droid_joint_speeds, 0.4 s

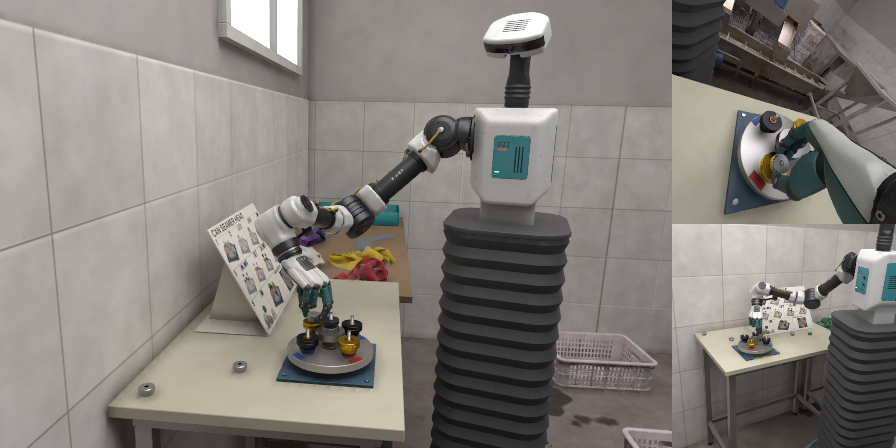R joints 19 42 85 77 -96 -72, 435 -387 946, -1 0 -100, 24 97 0, 23, tips 15 27 124, 24 65 125, 7 64 125, -10 41 57, -22 41 52. Torso joints 450. Base. Camera 1445 43 1379, -92 -35 -20, -36 93 2

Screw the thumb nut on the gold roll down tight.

[-0.75, 0.25, 0.77, -0.66, 1.16, 1.97, 0.92, 0.000, 0.000, 0.000, 0.000, 0.000, 0.000, 0.000, 0.000, 0.000, -0.002, 0.004, -0.001, 0.000, 0.000, 0.000, 0.000, 0.000, 0.000, 0.000]
